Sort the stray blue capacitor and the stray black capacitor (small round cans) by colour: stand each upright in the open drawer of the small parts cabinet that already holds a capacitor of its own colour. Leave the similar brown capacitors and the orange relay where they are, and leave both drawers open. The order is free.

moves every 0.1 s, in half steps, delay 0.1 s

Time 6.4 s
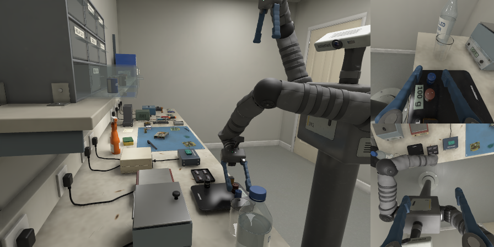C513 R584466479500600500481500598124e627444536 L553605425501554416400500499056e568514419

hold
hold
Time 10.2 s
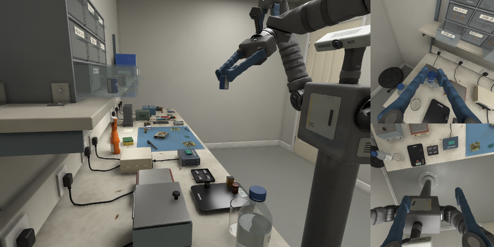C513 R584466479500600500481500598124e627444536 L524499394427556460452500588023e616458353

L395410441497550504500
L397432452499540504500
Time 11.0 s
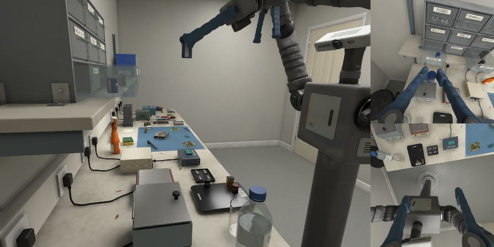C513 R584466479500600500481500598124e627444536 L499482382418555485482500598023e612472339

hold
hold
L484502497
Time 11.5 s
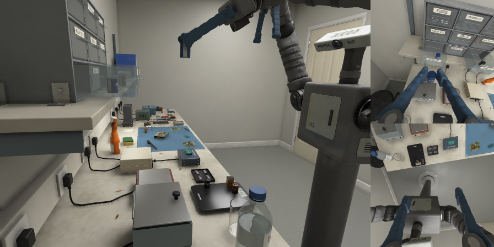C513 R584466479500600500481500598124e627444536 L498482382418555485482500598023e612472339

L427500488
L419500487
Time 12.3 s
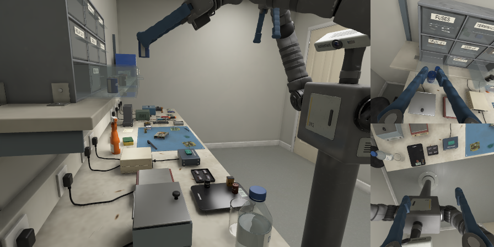C513 R584466479500600500481500598124e627444536 L473483377418555485482500598023e597475350

L417502486
L417512486
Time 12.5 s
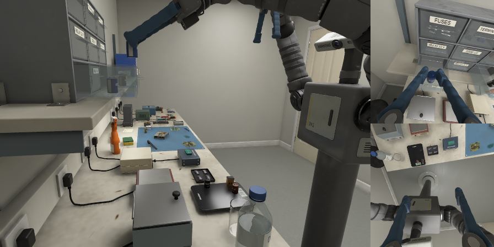C513 R584466479500600500481500598124e627444536 L466483376418555485482500598023e592477354

L421522487
L431540489
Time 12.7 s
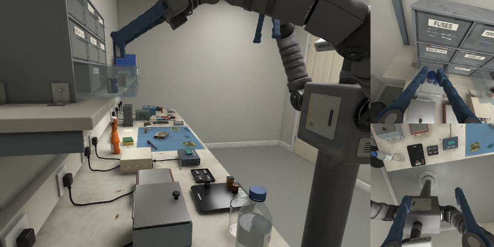C513 R584466479500600500481500598124e627444536 L459484375418555485482500598023e588479360

L443554489
L453566491
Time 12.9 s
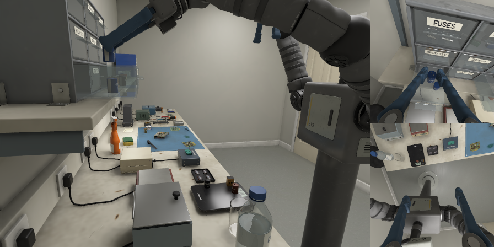C513 R584466479500600500481500598124e627444536 L454487374418555485482500598023e583482365

L461570492
L463566493
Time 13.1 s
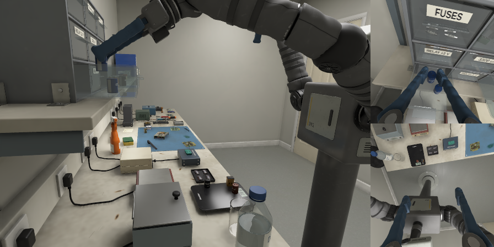C513 R584466479500600500481500598124e627444536 L450492373418555485482500598023e581485367

L465556493
L469540494
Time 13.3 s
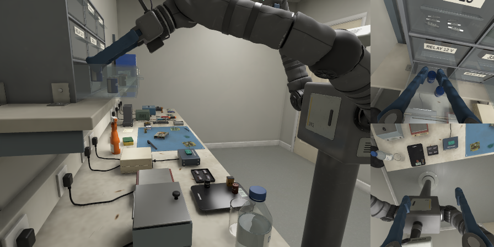C513 R584466479500600500481500598124e627444536 L447498373418555485482500598023e579488367

L472526497
L480520498
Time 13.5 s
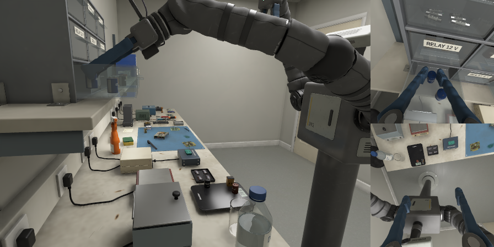C513 R584466479500600500481500598124e627444536 L444501372418555485482500598023e577491369

L484516497
hold
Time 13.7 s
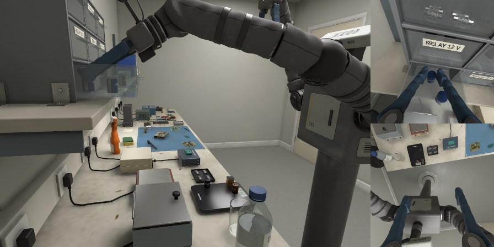C513 R584466479500600500481500598124e627444536 L443503372418555485482500598023e575492371

hold
hold
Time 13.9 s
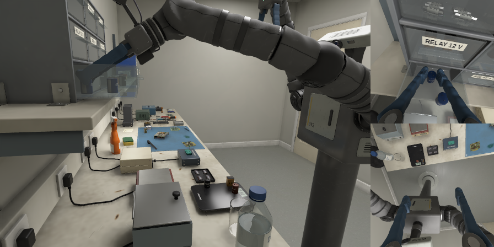C513 R584466479500600500481500598124e627444536 L442504372418555485482500598023e575493372

hold
L500500500500500500510
L500500500500500500509
hold
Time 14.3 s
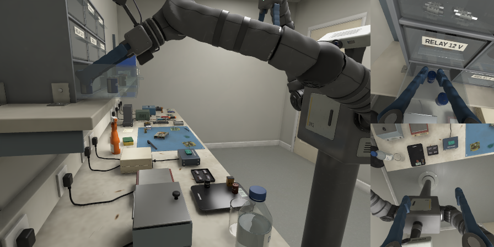C513 R584466479500600500481500598124e627444536 L442504372418555485482500598023e575494372

hold
hold
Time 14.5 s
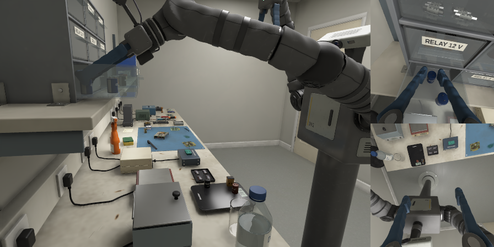C513 R584466479500600500481500598124e627444536 L442504372418555485482500598034e575494372

hold
L504496501
L512488502
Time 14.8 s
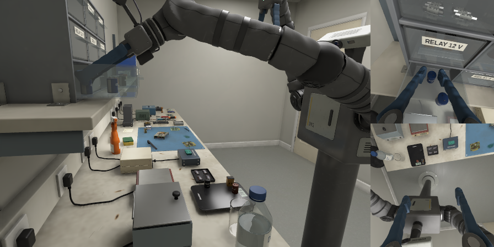C513 R584466479500600500481500598124e627444536 L442504372418555485482500598033e575494372

L524474505
L535460507
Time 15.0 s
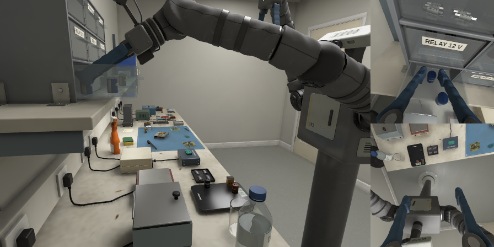C513 R584466479500600500481500598124e627444536 L442503372418555485482500598033e575493371

L543442508
L548422507
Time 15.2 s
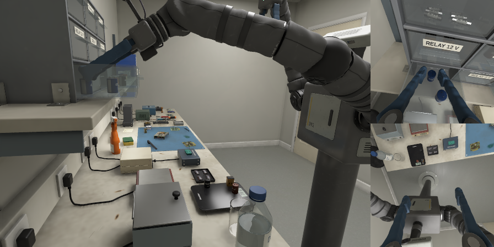C513 R584466479500600500481500598124e627444536 L445501373417554485482500598033e577491369

L559414509
L579416513
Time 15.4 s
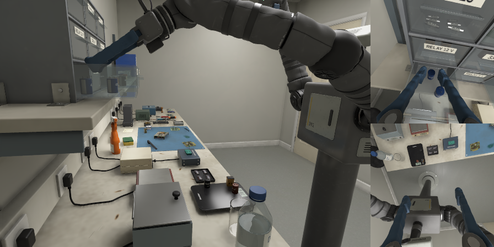C513 R584466479500600500481500598124e627444536 L448495373417554485482500598033e579487367

L601434517500500500524e572438432
L618458521
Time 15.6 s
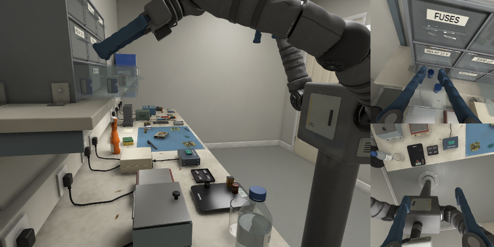C513 R584466479500600500481500598124e627444536 L454488374417554485482500598033e583483364

L621478519
L613486517
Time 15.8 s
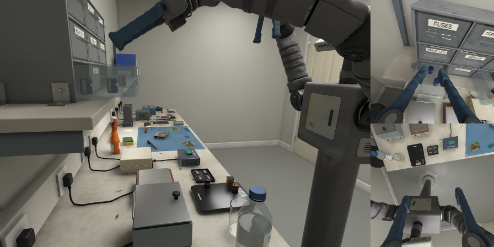C513 R584466479500600500481500598124e627444536 L463483376417554485482500598038e590478358

L595488516
L571490514
